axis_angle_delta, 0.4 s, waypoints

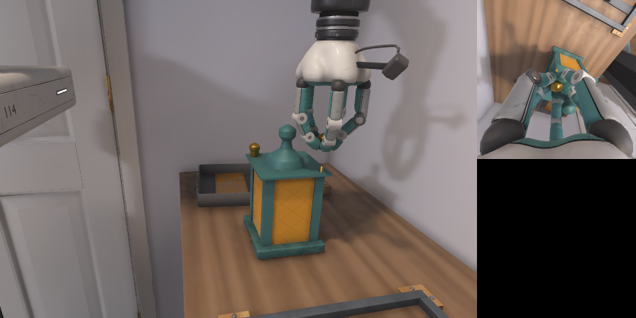R 595 -34 207, 0 0 -100, -84 54 0, 11, tips 0 -13 146, 13 -4 146, 8 11 146, -9 11 146, -13 -4 146. Base. Camera 369 -463 342, 19 92 -34, 98 -19 1

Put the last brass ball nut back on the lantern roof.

position: 0.1 0.0 -1.5; gripper: 0.1; thumb: 0.0 1.0 -0.6; index: -1.4 0.6 -0.9; middle: -0.9 -1.2 -0.9; ring: 1.0 -1.3 -0.9; little: 1.4 0.4 -0.8
